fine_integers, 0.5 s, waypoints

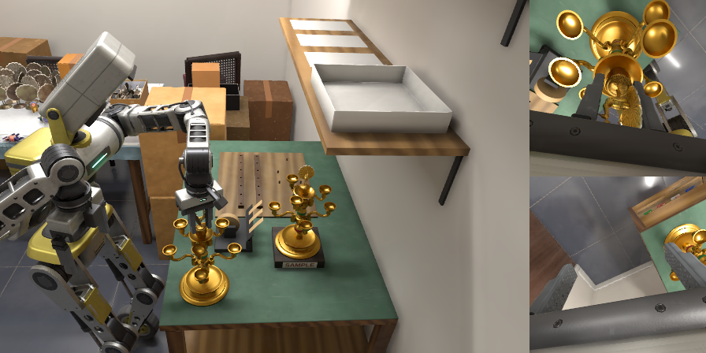R 279 -319 348, 0 0 -100, 0 100 0, 110. L 442 -93 244, -2 0 -100, -73 -68 2, 33. Base. Camera 735 -818 966, -14 80 -58, 98 21 5
27935,-31899,34812,-2,31413,-5,11000,44173,-9335,24441,28703,-12495,-238,3314,0,0,0

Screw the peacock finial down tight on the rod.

27886,-32022,34804,-5,31420,3,11000,44140,-9492,24470,17196,-26031,-292,43,-2,0,-3
